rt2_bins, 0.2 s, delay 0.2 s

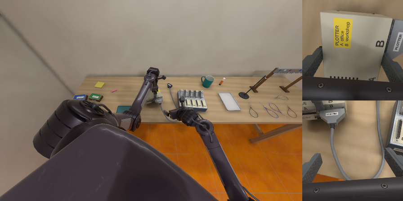R 501 188 124, 40 59 -70, 83 -55 1, 110. L 554 414 85, 0 0 -100, -55 -83 0, 100. Camera 114 52 716, 47 40 -79, 65 -76 0

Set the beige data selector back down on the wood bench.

0 128 128 128 128 128 128 0 131 162 128 128 128 128 47
